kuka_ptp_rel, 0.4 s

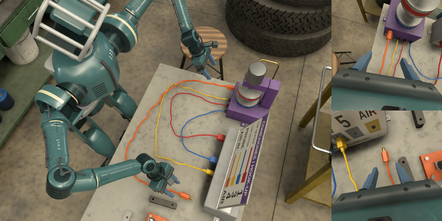R joints 105 48 -126 106 -120 48 -109, 548 -231 64, 53 3 -85, 5 -100 0, 50. L joints -27 124 14 126 70 -44 75, 461 333 149, 53 7 -84, 14 -99 0, 80. Torso joints 349. Base. Camera 716 -506 1260, -27 42 -86, 88 47 -4

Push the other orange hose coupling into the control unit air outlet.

R: PTP_REL {A1 -4.74, A2 -4.92, A3 0.59, A4 -9.65, A5 1.50, A6 -4.61, A7 -3.35}
R: GRIP(41.0)
